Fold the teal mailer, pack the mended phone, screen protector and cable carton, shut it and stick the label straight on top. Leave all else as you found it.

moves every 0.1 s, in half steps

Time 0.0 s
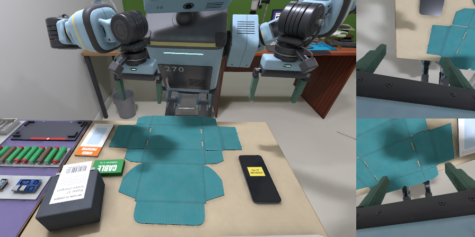C538 R471580376501600500401501516110e405538416 L570576368500600500401500516110e628518420

hold
R500494500 L500496500
R500482500e501510494 L500482500e495472507
R500466500e504508490 L500466500e490448512
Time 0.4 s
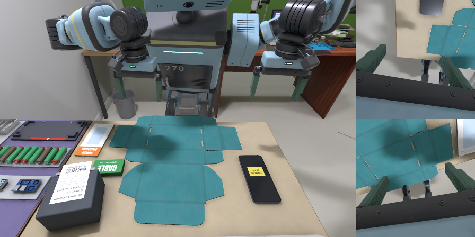C538 R471577376501600500401501516110e405539415 L570573368500600500401500516110e627516421

R500456500498500500500e505494493 L500454502498500500500e489438514
R500448500e509482495 L500446502e489440514
R502446500e509476497 L500446500e490444512
R500454500e508474499 L500454500e492450509
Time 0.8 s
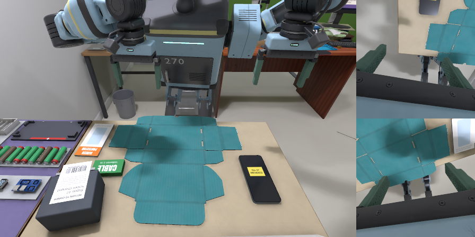C538 R471566376501600499401501516110e407535414 L570562369500600499401500516110e625503424

R500460500e506474501 L500460500e495454507
R500460500e506472501 L500460500e495454505
R500458500e506470503 L500458500e495452507
R500458500e506468503 L500458500e495452507
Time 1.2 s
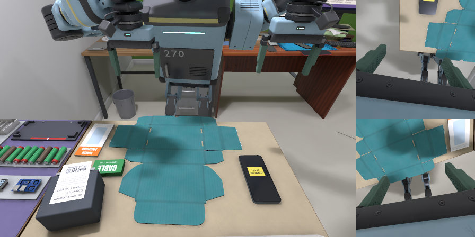C538 R471557376501600499401501516110e408529415 L570552369500600499401500516110e624493425

R500464500e506470503 L500464500e495454505
R500466500e505472505 L500466498e493452505
R500472500e505474505 L500472498e493454503
R500486500502500500500e506486503 Le494466499
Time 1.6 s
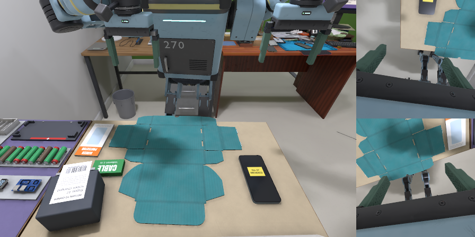C538 R471550376501600499401501516110e409523416 L570546369500600499401500516110e622483426

R500500498e504500501 L500500500502500500500
Re502508498
hold
hold
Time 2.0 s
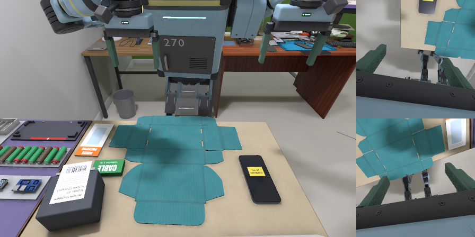C538 R471551376501600500401501516110e410524415 L570547368500600500401500516110e622481425

R500496502
B502498504
B507492516
B514485532
